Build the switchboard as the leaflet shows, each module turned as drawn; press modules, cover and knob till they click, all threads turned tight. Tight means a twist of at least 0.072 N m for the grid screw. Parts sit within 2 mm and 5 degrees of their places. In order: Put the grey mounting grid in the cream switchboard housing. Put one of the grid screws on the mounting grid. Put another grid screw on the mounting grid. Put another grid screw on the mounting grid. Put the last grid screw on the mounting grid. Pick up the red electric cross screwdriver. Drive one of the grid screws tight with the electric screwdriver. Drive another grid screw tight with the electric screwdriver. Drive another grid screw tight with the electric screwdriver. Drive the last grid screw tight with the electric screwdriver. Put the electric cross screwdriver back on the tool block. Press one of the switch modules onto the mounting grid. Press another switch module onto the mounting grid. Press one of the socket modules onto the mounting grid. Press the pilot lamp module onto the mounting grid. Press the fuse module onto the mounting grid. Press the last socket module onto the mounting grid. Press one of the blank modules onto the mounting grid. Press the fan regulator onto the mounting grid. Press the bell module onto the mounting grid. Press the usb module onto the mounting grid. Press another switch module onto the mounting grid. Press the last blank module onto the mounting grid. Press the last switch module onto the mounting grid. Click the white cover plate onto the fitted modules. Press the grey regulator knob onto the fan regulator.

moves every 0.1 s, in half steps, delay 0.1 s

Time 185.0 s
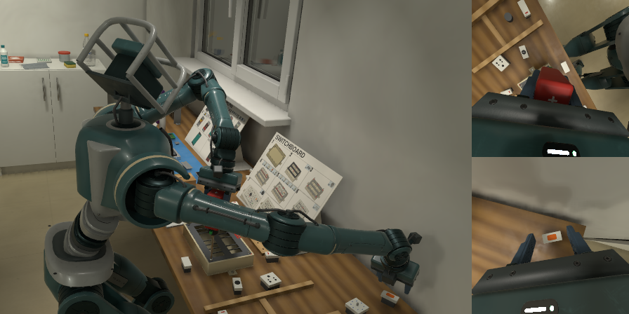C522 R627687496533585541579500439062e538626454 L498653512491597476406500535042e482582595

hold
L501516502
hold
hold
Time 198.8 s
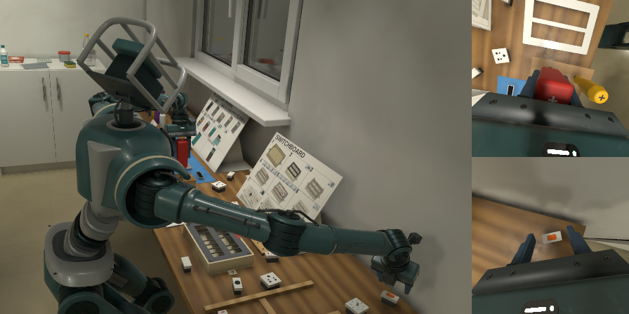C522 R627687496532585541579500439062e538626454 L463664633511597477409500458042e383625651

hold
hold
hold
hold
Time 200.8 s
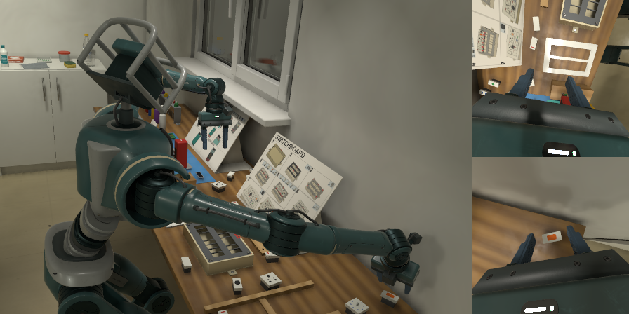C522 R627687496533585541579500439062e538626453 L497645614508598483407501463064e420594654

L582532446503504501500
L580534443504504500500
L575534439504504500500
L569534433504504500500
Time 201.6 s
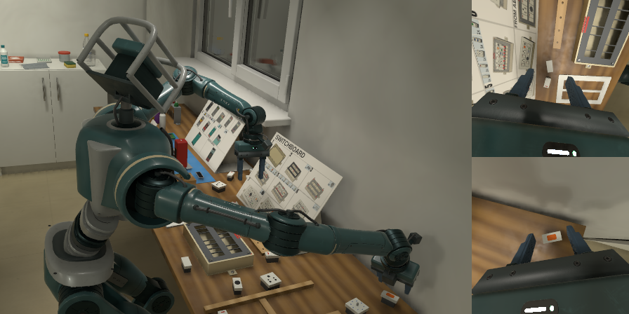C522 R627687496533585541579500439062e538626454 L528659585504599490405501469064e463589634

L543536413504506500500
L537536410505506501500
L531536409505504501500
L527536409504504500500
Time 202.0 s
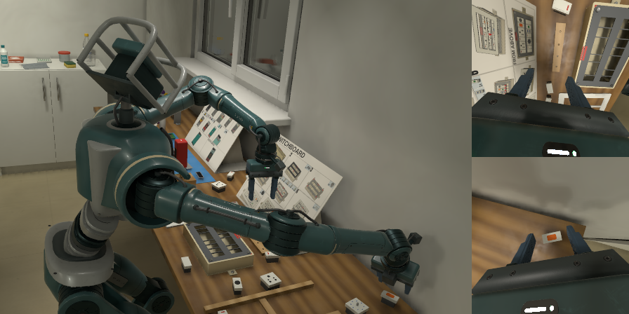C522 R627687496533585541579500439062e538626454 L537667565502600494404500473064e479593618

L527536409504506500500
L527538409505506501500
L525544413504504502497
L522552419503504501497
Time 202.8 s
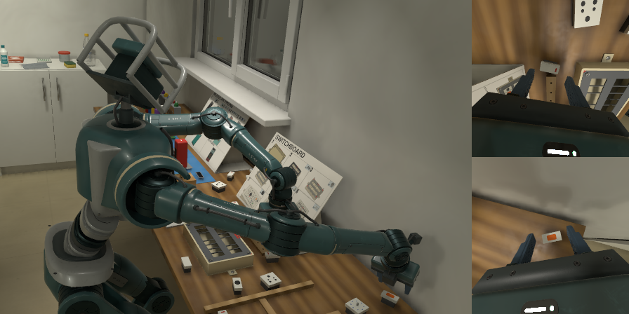C522 R627687496533585541579500439062e538626454 L546687533500600500402500479061e493610583

hold
hold
hold
L501522502
L501542502503502501495
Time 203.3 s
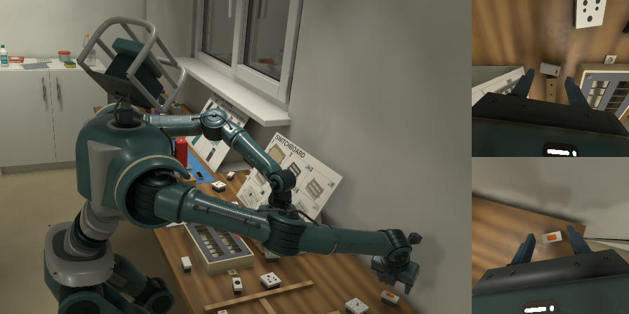C522 R627687496533585541579500439062e538626454 L546688534500600500402500479061e493611583

L500544500
L500532500e502528499
L502516499e499518503
Le499510503
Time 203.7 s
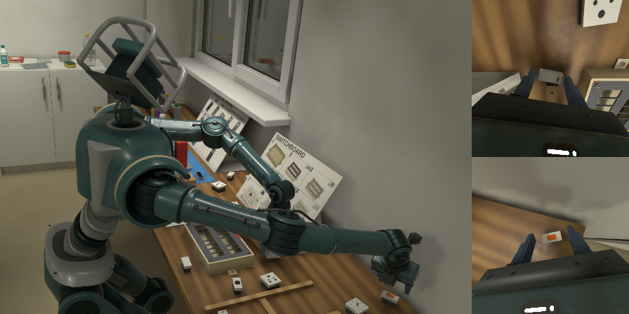C522 R627687496533585541579500439062e538626454 L546697534500600501402500479056e494618581

hold
L498500501500500500477
hold
L500500500
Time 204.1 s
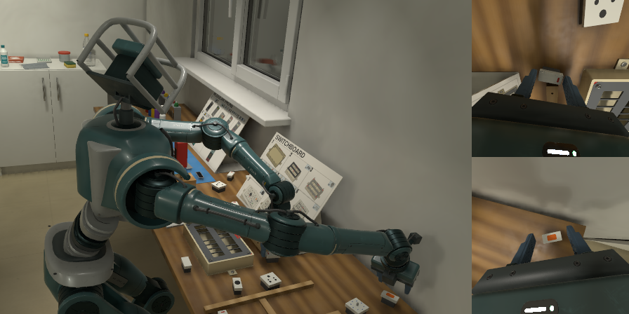C522 R627687496532585541579500439062e538626453 L546697534500600501402500479048e494618582

hold
hold
hold
L500488500
L498472501500504500500
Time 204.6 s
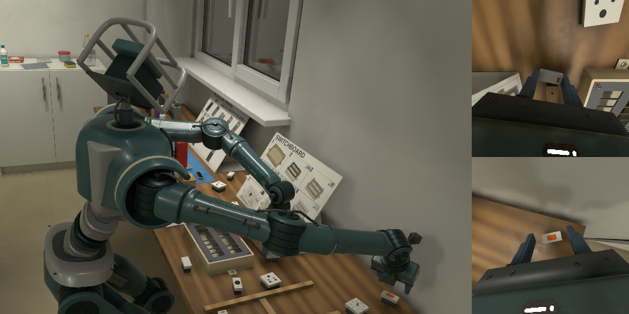C522 R627687496532585541579500439062e538626453 L546697534500600501402500479044e494618582

L490452503498520501500
L481444507498540501500
L469454511500566500500
L460470515500586500500
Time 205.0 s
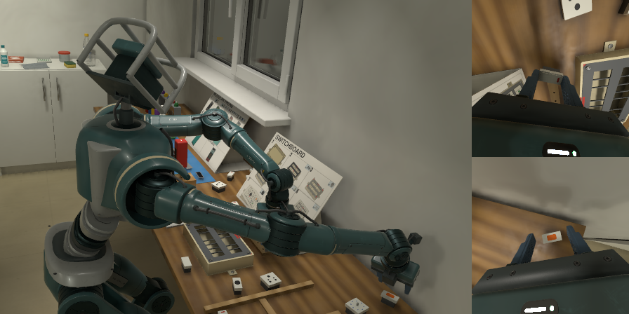C522 R627687496532585541579500439062e538626453 L543686535500600500400500502044e493612586

L456482517501594502500
L456490517499596503500
L456496517499598503500
L456496517500598500500
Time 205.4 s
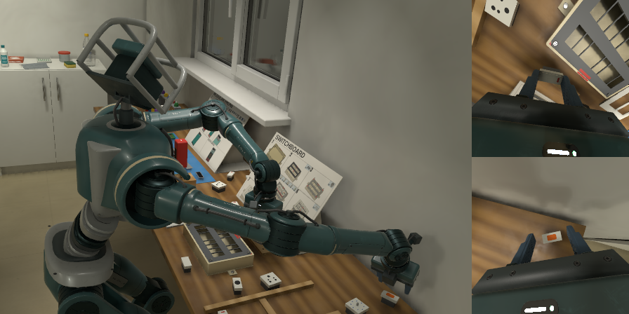C522 R627687496532585541579500439062e538626453 L534683539500600500427500568044e491607596

L456496517500596500500
L456494517500596500500
L456496517501596502500e487492533
L456496517501596502500
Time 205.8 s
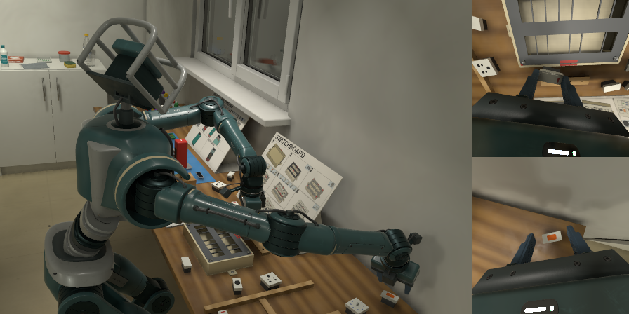C522 R627687496532585541579500439062e538626453 L524682542501600500493500600044e488607605

L456496517500598500500
L456496517498598501500
L456496517500596500500
L458498516500590500500
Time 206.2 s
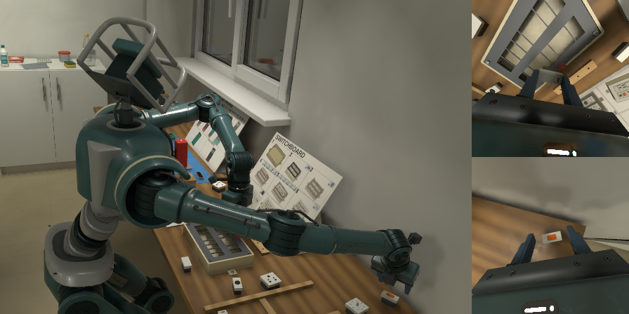C522 R627687496532585541579500439062e538626454 L514681546501600499563500578044e485606613

L469504511501568502500
L481510507501542502500
L490508503500520500500
hold
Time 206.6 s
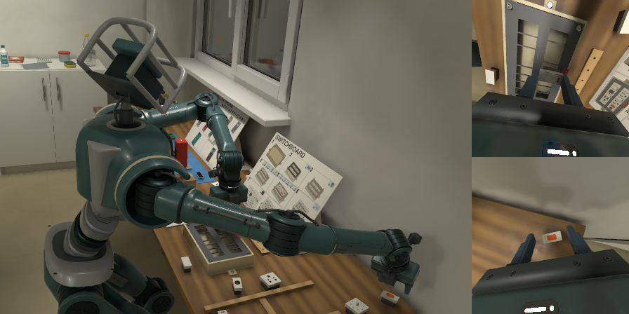C522 R627687496532585541579500439062e538626454 L508682548501600499590500543044e483607617

hold
hold
L502514499
L501528497501498502500
L499530498
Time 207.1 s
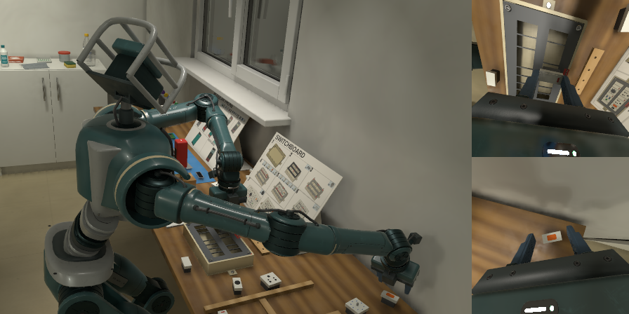C522 R627687496533585541579500439062e538626454 L508683548501600499591500542044e483608617

L500524500
L500514500
hold
hold
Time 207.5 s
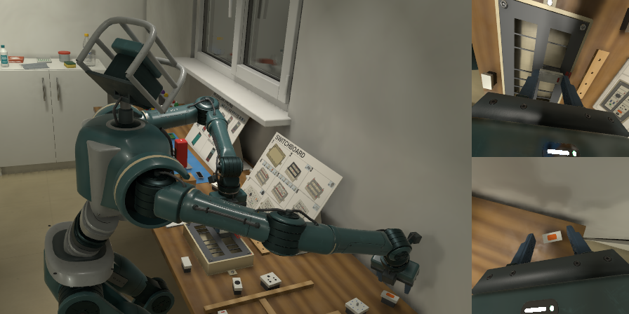C522 R627687496533585541579500439062e538626454 L508686548500600499591500542044e484610617

L500504500
L500504500
L500512500
L500520500
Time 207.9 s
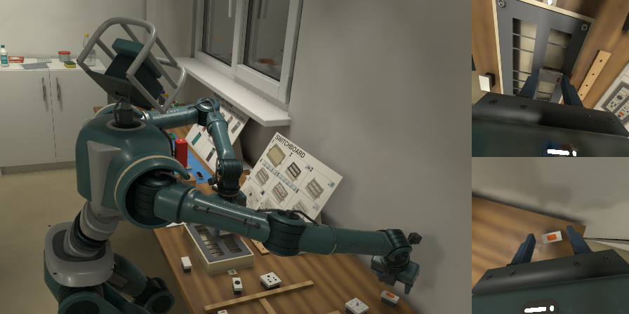C522 R627687496533585541579500439062e538626454 L508688548500600500590500543044e484611616

L500524500
L500528500e505508492
L500524500500500500500
hold
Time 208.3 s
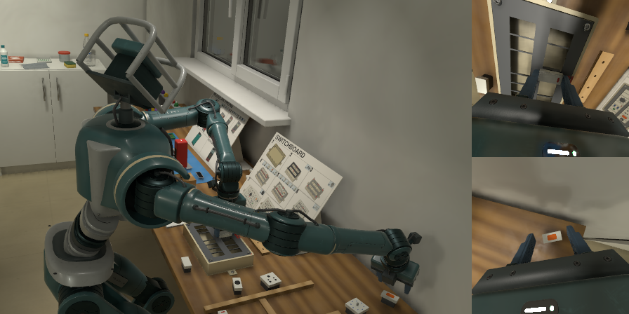C522 R627687496533585541579500439062e538626454 L508691548500600500590500543044e485612616

hold
hold
hold
L500510500
L500498500
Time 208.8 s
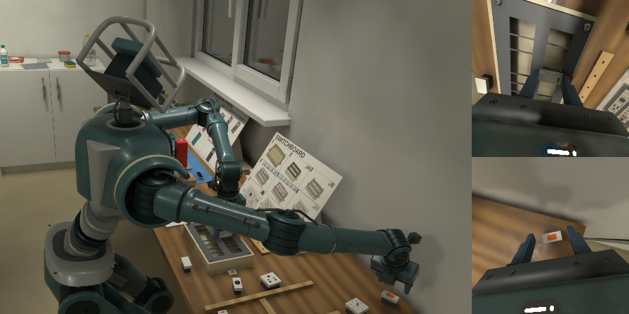C522 R627687496533585541579500439062e538626454 L508691548501600500590500543044e485612616

L500496500
hold
hold
hold
L500496500500500500510
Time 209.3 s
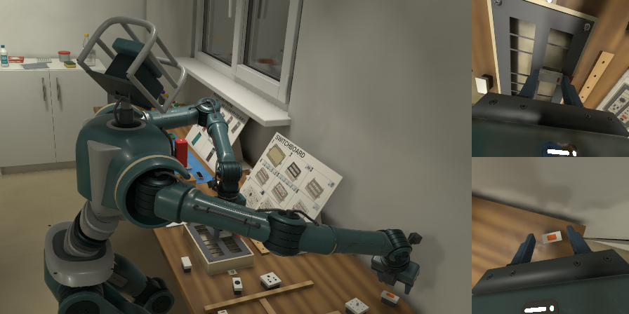C522 R627687496532585541579500439062e538626454 L508691548500600500591500543044e485611616

L500496500500500500504
L500496500
L500488500
L500476504
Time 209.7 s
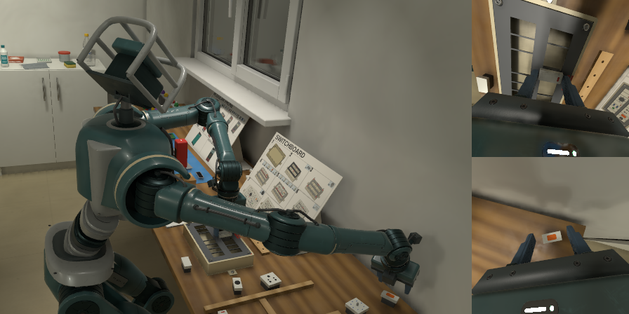C522 R627687496533585541579500439062e538626454 L508690548500600499591500543048e485611616

L501476529500504500500
L501482556500510500500
L500490574500514500500
L501496583500514500497
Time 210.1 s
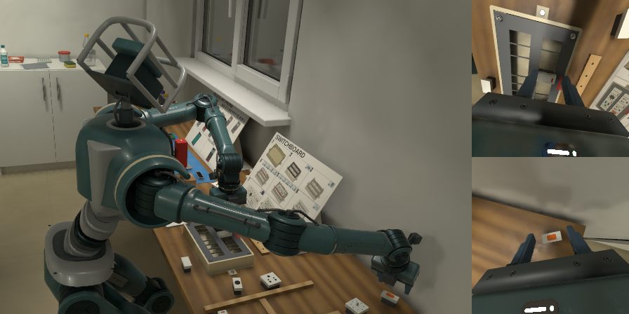C522 R627687496532585541579500439062e538626454 L509685555501600499592500539048e481608622

L502500592501516502500
L501504599501518502500
L501504602500518500500
L501504602500518500500
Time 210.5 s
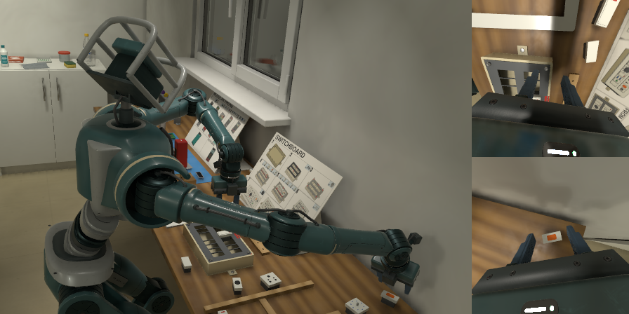C522 R627687496532585541579500439062e538626454 L509685575500600500596500527045e469609636

L502504601500518500500
L502504601500518500500e441500538
L504504603503518501500
L504502603502518499497
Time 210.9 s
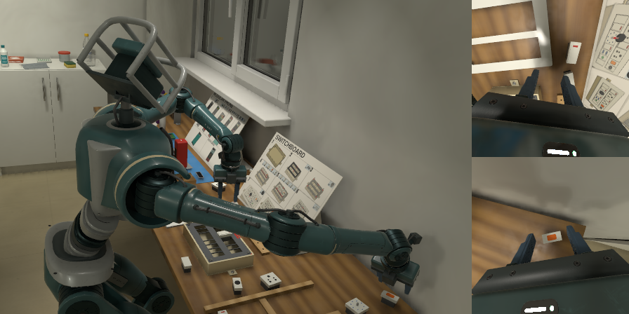C522 R627687496532585541579500439062e538626454 L509686601500600499599500512045e452610649

L502502604500518500500
L502504604500518500500
L502504601500518500500
L504504603503518501500
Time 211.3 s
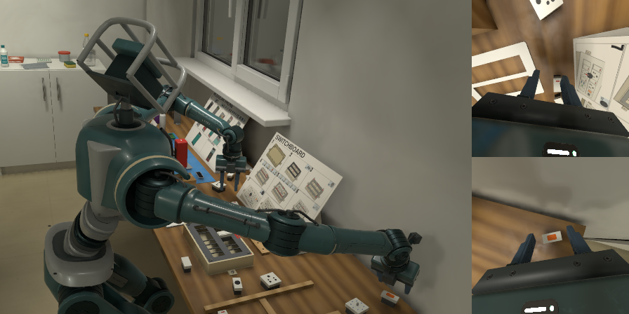C522 R627687496533585541579500439062e538626453 L510686622500600499600500500042e444612653

L504502603503518501500
L504502603500518500500e483504506
L502504604500518500500e486502504
L502504604502518499497
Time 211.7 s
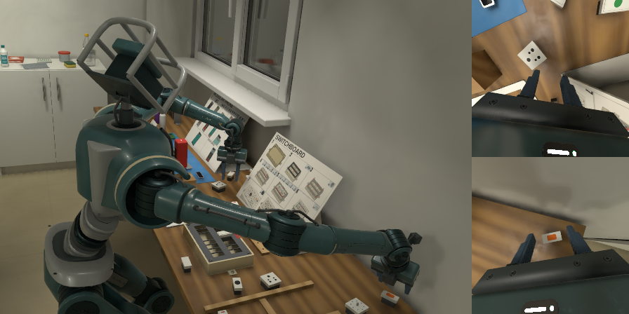C522 R627687496532585541579500439062e538626453 L510687645500600499599500486042e438614655

L502502601502518499500
L504502596502518499500
L503502575502514499500
L503502552500510500500
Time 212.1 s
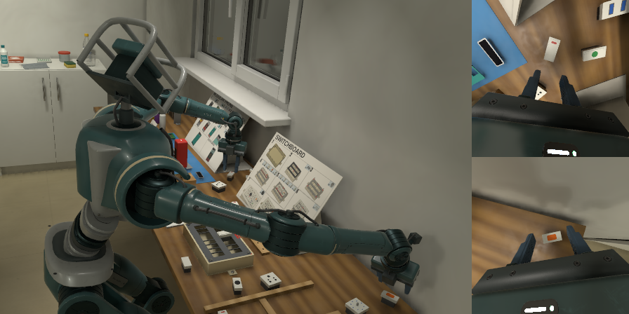C522 R627687496533585541579500439062e538626454 L511688667500600499596500473039e438616655

L502500527
hold
L500500500503500501500
hold
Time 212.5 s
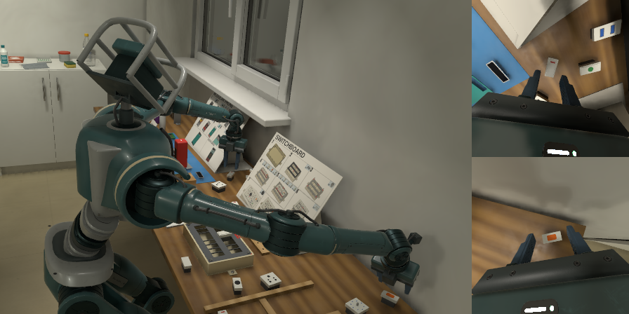C522 R627687496533585541579500439062e538626453 L511688674500600499595500469039e440617655

hold
L504522502
L506542506500500500494
L505544504
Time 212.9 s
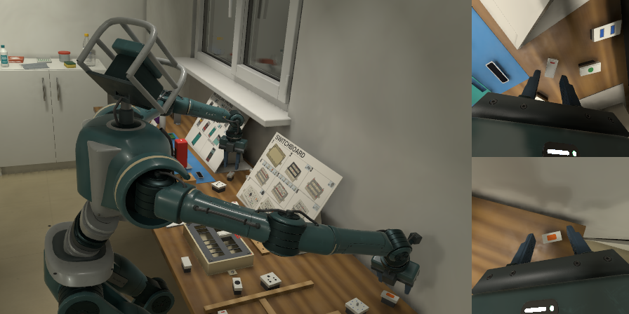C522 R627687496533585541579500439062e538626454 L511690675500600500595500469039e441618655

L501532502
L500516500
hold
hold
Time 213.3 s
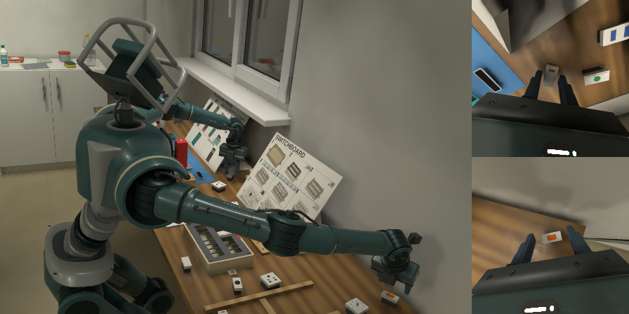C522 R627687496532585541579500439062e538626454 L512697675500600500595500469033e443621654

L500500500502500499477
hold
hold
hold
